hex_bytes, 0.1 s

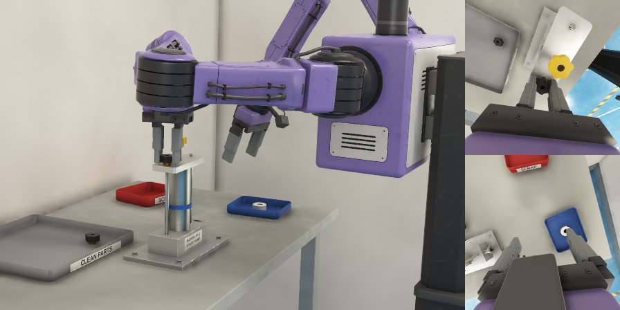R 30 365 1875, -28 94 19, 57 0 82, 94. L -124 313 1549, -1 100 0, 98 1 -17, 26. Base. Camera 1348, 1 19 98, 100 -3 0

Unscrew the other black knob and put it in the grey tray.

8008008008008008000008008008008017FB527FF2800800800
